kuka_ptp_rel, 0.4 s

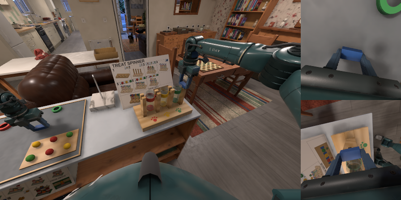R joints 101 23 -105 56 -75 87 -83, 604 -195 1029, 0 0 -100, -92 -40 0, 50. L joints 74 74 -93 59 -83 70 6, 425 614 861, 3 -1 -100, 38 -92 3, 50. Torso joints 416. Base. Camera 111 0 1351, 74 0 -67, 0 -100 0

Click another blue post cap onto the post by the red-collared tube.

R: PTP_REL {A1 1.07, A2 0.08, A3 0.37, A4 0.14, A5 0.26, A6 1.13, A7 0.12}
R: GRIP(40.4)
L: PTP_REL {A1 -0.03, A2 0.20, A3 0.00, A4 0.23, A5 0.03, A6 -0.11, A7 0.01}
L: GRIP(40.5)
